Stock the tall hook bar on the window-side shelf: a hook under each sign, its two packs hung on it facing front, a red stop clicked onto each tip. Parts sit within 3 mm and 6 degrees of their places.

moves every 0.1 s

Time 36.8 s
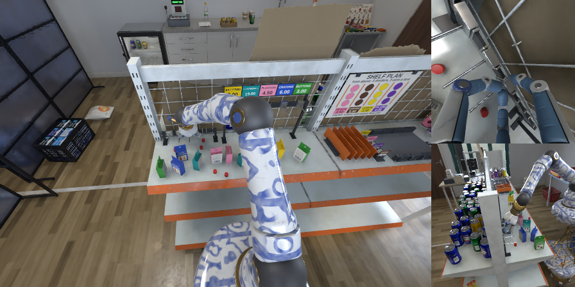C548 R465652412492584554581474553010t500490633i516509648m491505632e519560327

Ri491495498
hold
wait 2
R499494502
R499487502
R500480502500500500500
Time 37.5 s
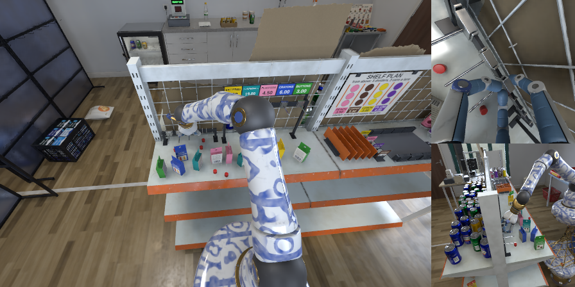C548 R465648412492584554581474553010t500489633i515509649m491505632e520559327

R500476502
R500479502
R502483500
R508488497
R518490494
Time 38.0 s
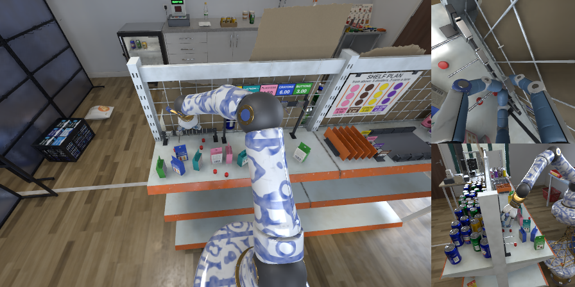C548 R467639411492584554581474553010t500489633i515509649m490505632e523555323

R534486491501500500500
R547482486502499500500e530475474
R554480483502499500500e532474469
R556479483502500500500e529475465
R556479484502500500500e526478463
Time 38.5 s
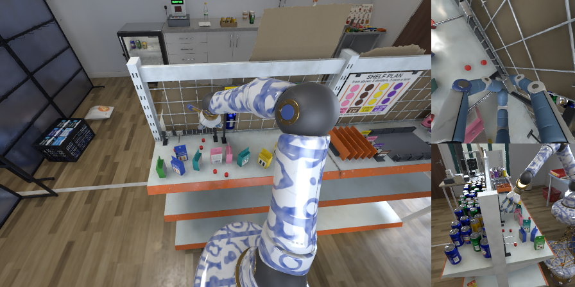C548 R494629403492581558580471552010t500489633i515509649m490505632e537542308

R557479484501500500500e525482463
R557478489501500500500e524487467
R557478495502500500500e524492472
R556479502e526497480
R557478509502500499500e529502488
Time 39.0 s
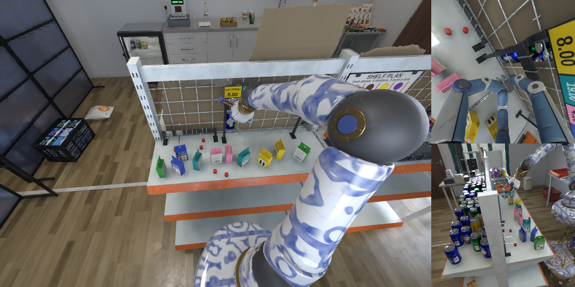C548 R525617401492579561580469551010t500489633i515509649m490505632e550535291

R557478513502499500500
R557478513502499500500
R555478513503500500500
R550480514
R538487516502500500500
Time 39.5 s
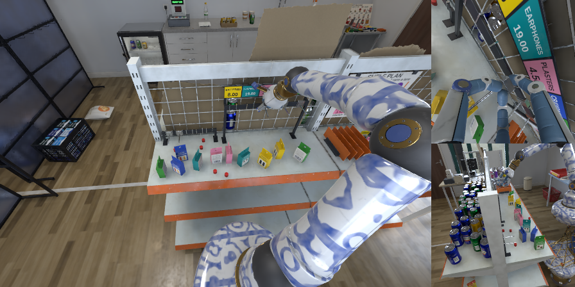C548 R554605408491576564580467551010t500489633i515509649m490505632e567540289

R524495518
R511500515
R503502510
hold
R499500501
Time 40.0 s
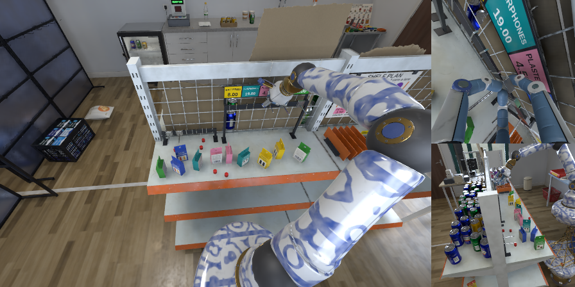C548 R559605414491576564580467550010t500489633i515509649m490505632e571544293

hold
hold
hold
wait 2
R500502502501499500500
R500504504502499501500
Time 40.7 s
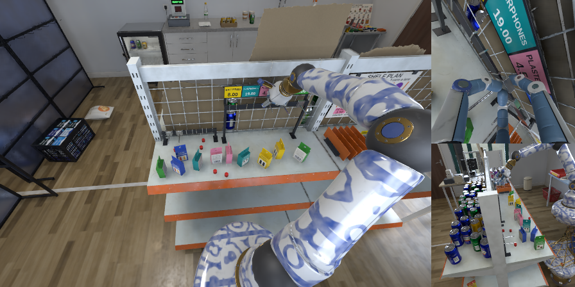C548 R559606415490575565579466551010t500489633i515509649m490505632e571544294

R500505504
R500504504501500501500
R499502505
R499501505
R500502503e504504503
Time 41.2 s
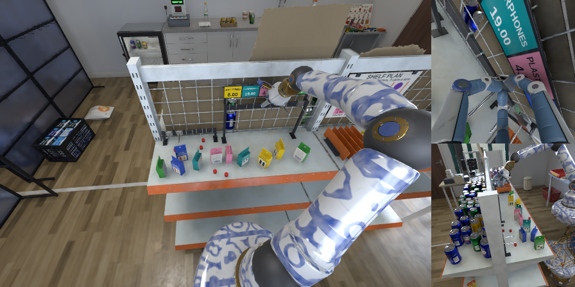C548 R558607417489574566580467550009t500490632i515509649m491505632e572546296

R500504501
R501505501
R500505501
R500504501
hold
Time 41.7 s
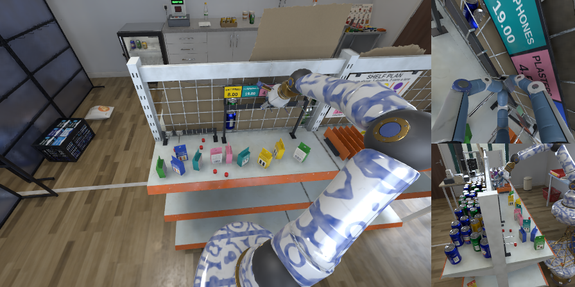C548 R558610417489574566580467550009t500490632i515509649m491504632e573547296

hold
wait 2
R500503501501500500500
R500505501503500500500
R500509501505500500500
R500511501505500500500
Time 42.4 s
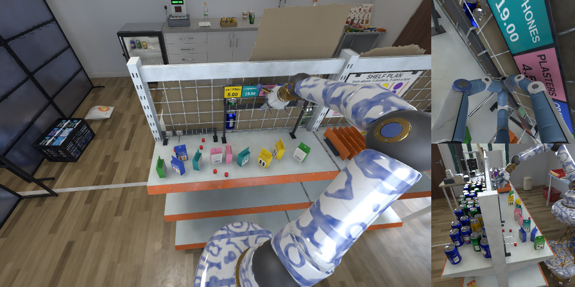C548 R558612417489572569580465549009t500490632i515509649m491504632e574546296

R500510501504500500500
R500507501504500501500
hold
hold
Ri506504500
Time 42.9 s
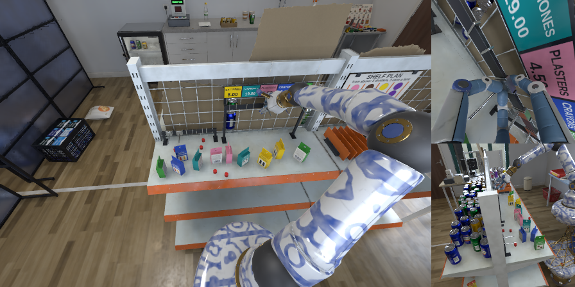C548 R558614417489568573580463547009t500490631i515510649m491504631e574546295

Ri507504500
R500501501i507504499
Ri505503500
Ri501500500
Ri498499501
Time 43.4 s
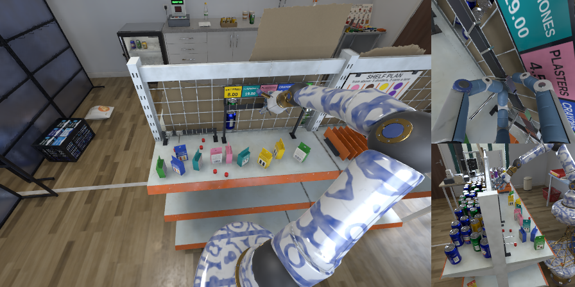C548 R558614417489568573580463547015t500491632i522514649m491505632e574546295

hold
hold
hold
R500498501502500500500
R500494500503500500500
R501490495503500500500
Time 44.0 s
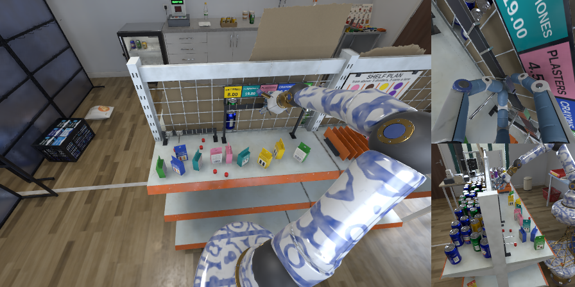C548 R558613417489566574580462546013t500490633i520513650m491505632e573545294

R501488488503500500500
R502491483i501500499
R500494482i502500498
R492497488499499500500i503501498
R481499493498500500500i502501498
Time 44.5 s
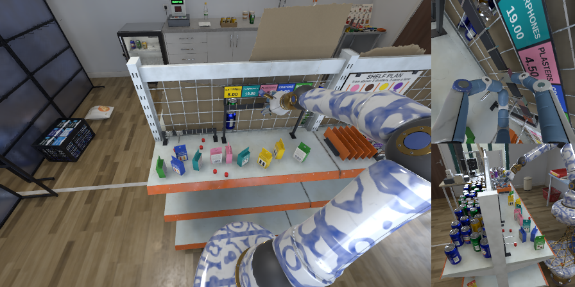C548 R557609409489564576580461545014t500490633i521513648m491506632e572541286

R465502494497500500500
R450502493496500499500
R442502492495501499500i501500500
R440502491495501500500e461489504
R440502491495500500500
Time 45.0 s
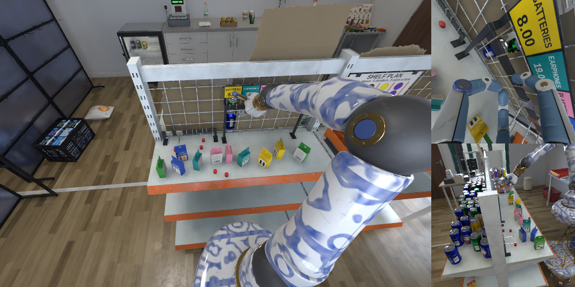C548 R531611405490570571580464547015t500490633i523513647m491506632e552534287

R441503492495500499500
R440506493495501499500
R441511496495501500500
R443518500495500500500e484509527
R444524503495500500500e484514533
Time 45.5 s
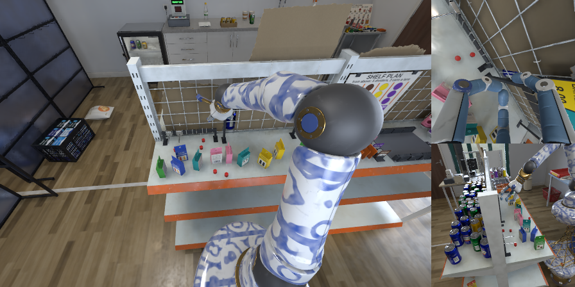C548 R498616402491576564580468550015t500490633i523513647m491506632e538535296

R444526504496500500500e479516534
R444527504496500500500e475519534
R445527504496500499500e473522534
R446528504496500499500e471525532
R449527505497500500500e470527529
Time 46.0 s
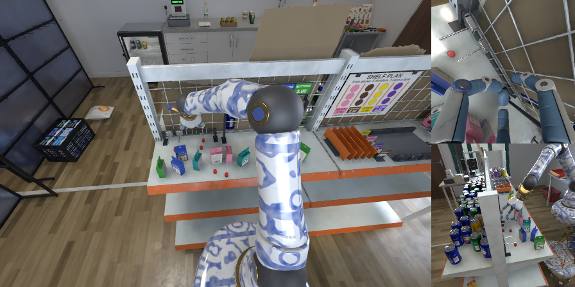C548 R468632404493582557580471552015t500490633i523513647m491506632e524547315

R454527506497500500500e471529525
R467525508e477526520
R481522509499500501500
R493516508
R499510506
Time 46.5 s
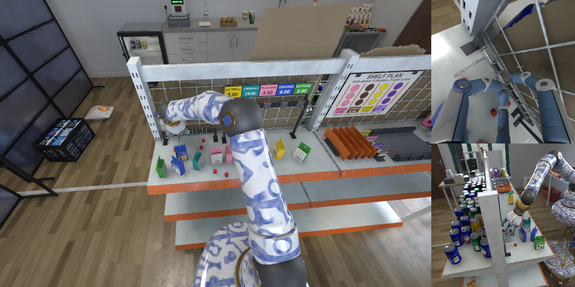C548 R452645408493584553581473553015t500490633i523513647m491506632e513559325

R500504503
R500501501
hold
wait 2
R500503501
R499508502
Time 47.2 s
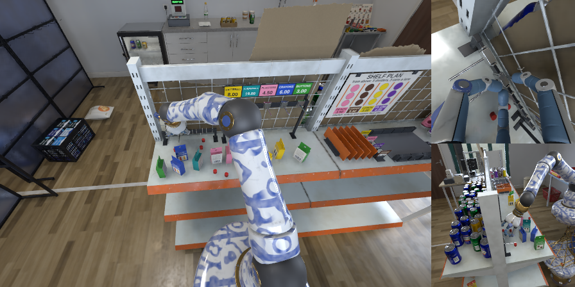C548 R452646409493584554581473553015t500490633i523513647m491506632e513561326

R499511503
R500512503500500501500
R500510502
R500508502
R500505503
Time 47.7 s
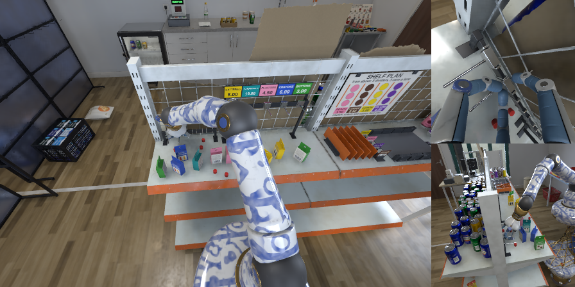C548 R452652410492584553581474553015t500490633i523513647m491505632e511563328

R500502504
hold
hold
Ri494496501
hold
Ri494497501
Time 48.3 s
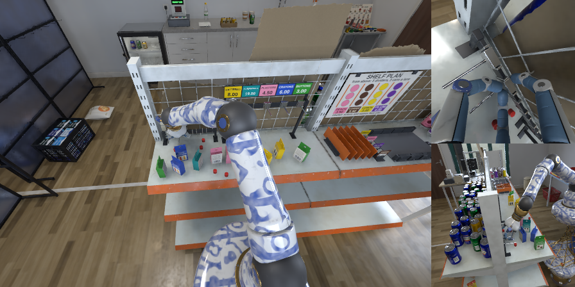C548 R452652411492584553581474553012t500490632i519511648m491505632e511564328

Rt500499501i492496499
Ri492496498
Ri491495498
hold
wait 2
R499494503
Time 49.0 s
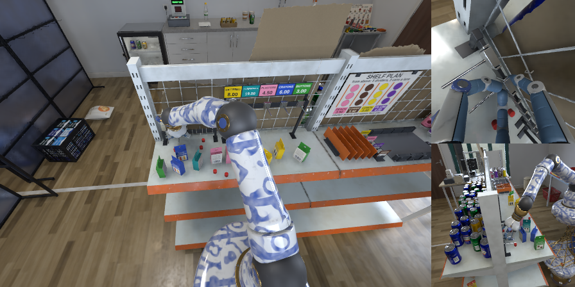C548 R452652411492584553581474553009t500489632i515508649m491504632e511564328

R499487503
R500479503
R500476503
R500479503
R501483501
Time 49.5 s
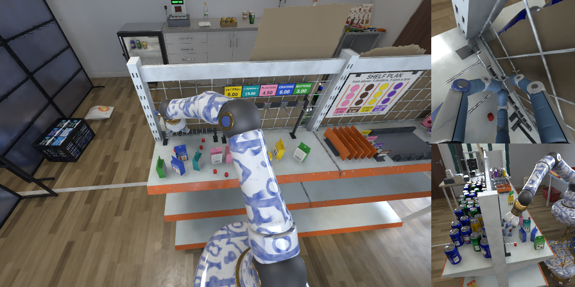C548 R452643411492584553581474553010t500489633i515509649m490504632e513561326

R507487498t500501500
R517488497501500500500e514489495
R531483496502500500500e524481489
R542478494
R549475492501500500500
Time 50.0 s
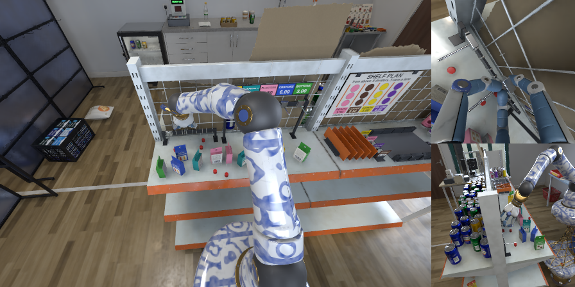C548 R464634409492583555581473552010t500489633i514509649m490504632e522552320

R551474492502500500500
R552473492502500499500
R553473492502500499500
R552473492502499500500e528482470
R553473492e527485470
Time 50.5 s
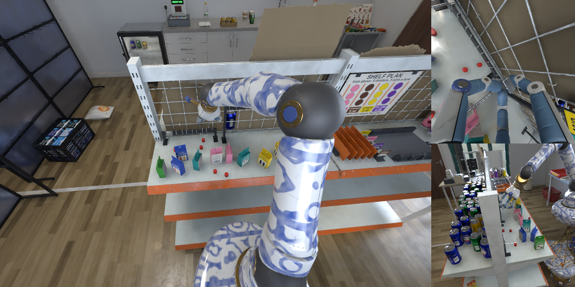C548 R493619405491580560580470552010t500489633i514509649m490504632e538539303

R553474493501500500500e522488469
R552474494502500500500e518490470
R553477497502500500500e518493476
R554482502502500500500e520497483
R554487508502500500500e523502492
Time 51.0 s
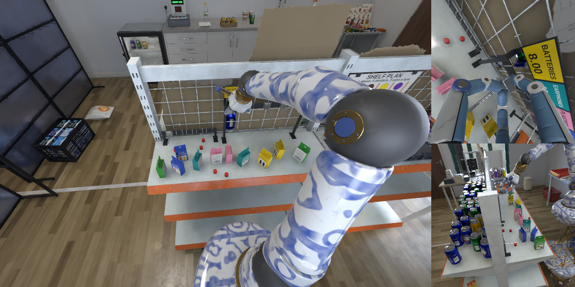C548 R522607403491577563580468551010t500489633i514509649m490504632e549534289

R550492512e525506500
R536497515501500499500e521509508
R521501517e515509512
R509503514501500500500e507507511
R503503509
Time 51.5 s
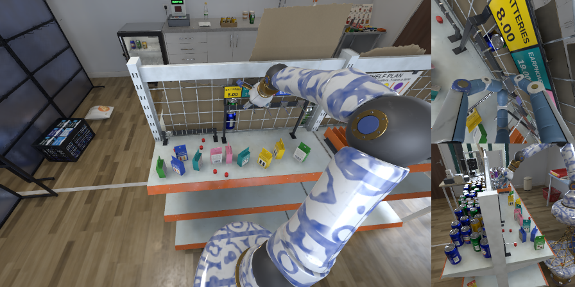C548 R539605411491576564580467550010t500489633i514509649m490504632e559538292

R500501504
R499500501
hold
hold
R500500500
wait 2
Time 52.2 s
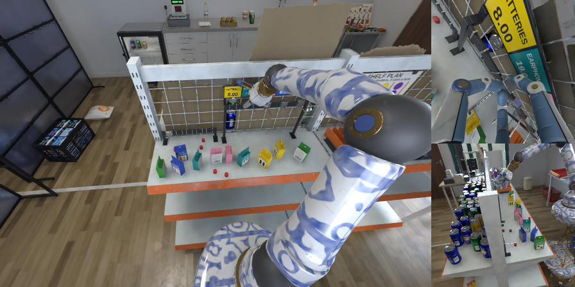C548 R539605412491576565580467550010t500489633i514509649m490504632e559539294

R500502502500499503500
R499504504501498506500
R500505505501498505500
R500504505
R499502505
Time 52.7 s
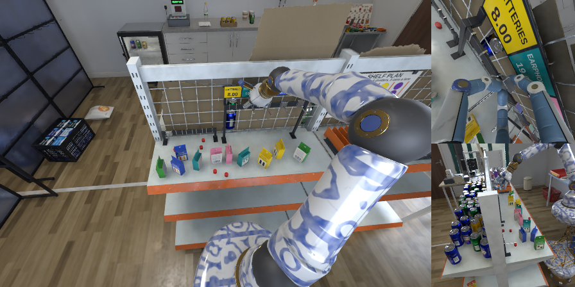C548 R538607414485575565581471552010t500489633i514509649m490504632e563541296

R499501505
R500502503
R500504502
R500506501
R500506501
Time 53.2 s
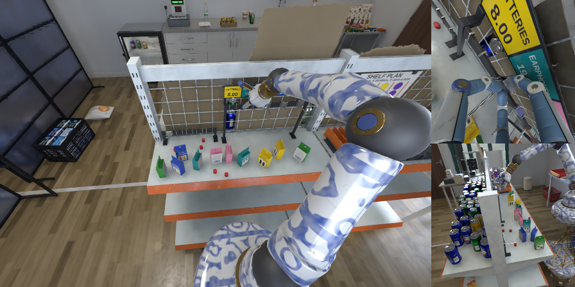C548 R538609415485575565581471552009t500489632i514509649m490504632e563542297

hold
hold
hold
hold
hold
R500503501501500500500
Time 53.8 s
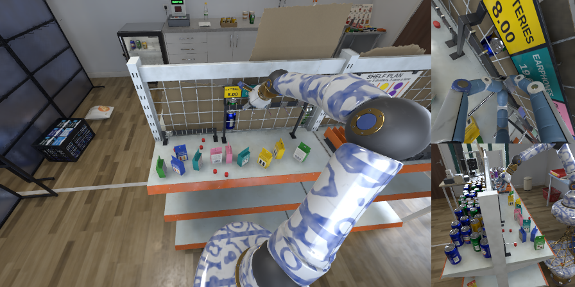C548 R538610415485575565581471552009t500489632i514509649m490504632e563542297

R500505501503500500500
R500508501505500500500
R500511501505500500500
R500510501504500501500
R500507501504500501500
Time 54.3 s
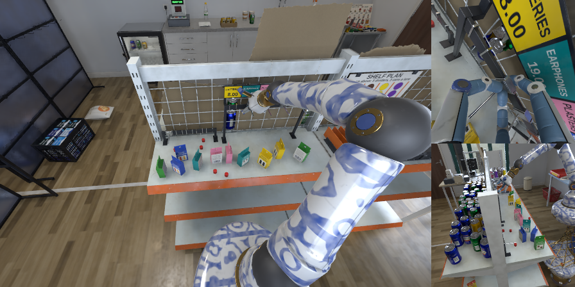C548 R538614415484569570581468549009t500490631i514510649m490504632e562541297

R500504501
hold
hold
Ri506504501
Ri507504500
hold
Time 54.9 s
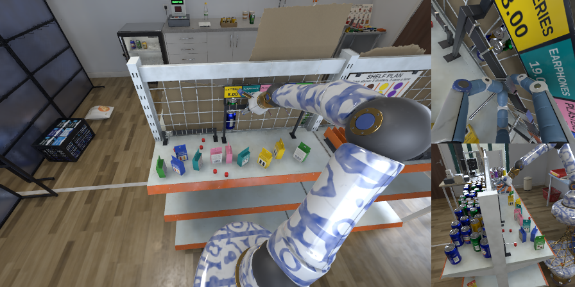C548 R538614415484568571581468549013t500490632i519512650m490505632e562541296

Ri504502499
Ri501500500
Ri499499500
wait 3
R500498501502500500500
R500494500503500500500
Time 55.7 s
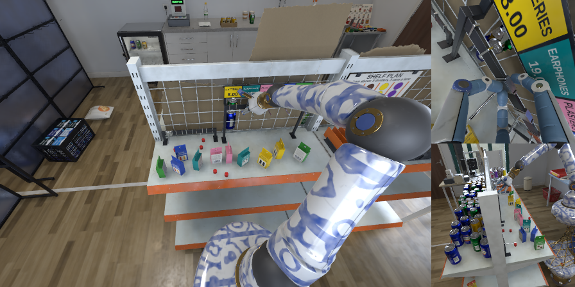C548 R538614415484567573581467548014t500490632i520513649m490505632e562541296

R501490495503500500500
R501488488503500500500
R502490483
R500494482i502500499
R493498487499500500500i502501498
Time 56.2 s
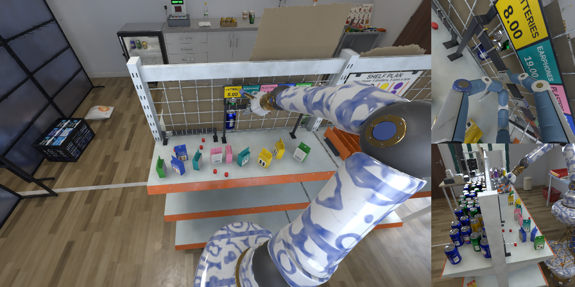C548 R538609408485565575581465547014t500490633i520512649m491506632e561537288

R483500492498500500500i503501498
R469501491497500499500
R456503488496500499500
R448505488496501499500
R446507491495501499500e466496505
